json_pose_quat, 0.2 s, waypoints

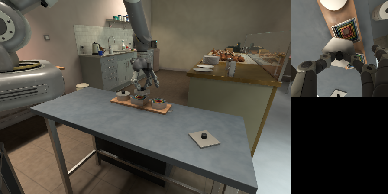R 603 115 992, 0 0 -100, 100 1 0, 18, tips 0 -23 176, 30 94 176, 0 19 178, -30 98 175. Base. Camera 77 -549 1271, 59 71 -38, 77 -64 0
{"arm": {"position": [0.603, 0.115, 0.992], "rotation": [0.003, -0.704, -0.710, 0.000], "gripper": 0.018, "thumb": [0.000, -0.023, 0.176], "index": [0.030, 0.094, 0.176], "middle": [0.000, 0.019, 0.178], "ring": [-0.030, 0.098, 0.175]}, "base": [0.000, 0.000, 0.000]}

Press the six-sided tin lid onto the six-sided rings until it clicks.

{"arm": {"position": [0.643, 0.080, 0.984], "rotation": [0.003, -0.700, -0.714, 0.000], "gripper": 0.004, "thumb": [0.000, -0.017, 0.174], "middle": [0.000, 0.011, 0.175]}}
